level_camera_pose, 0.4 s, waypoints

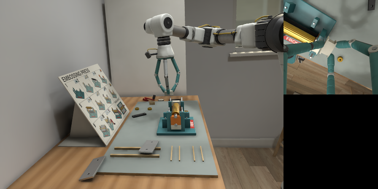R 105 237 1061, 5 100 -2, 15 1 99, 25, tips 0 -21 199, 16 9 199, -15 9 199. Base. Camera 379, -1 23 97, 100 6 0
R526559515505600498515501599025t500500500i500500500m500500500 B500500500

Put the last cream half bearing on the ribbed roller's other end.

R528558475513599497515501599009t500505499i499496500m501496499
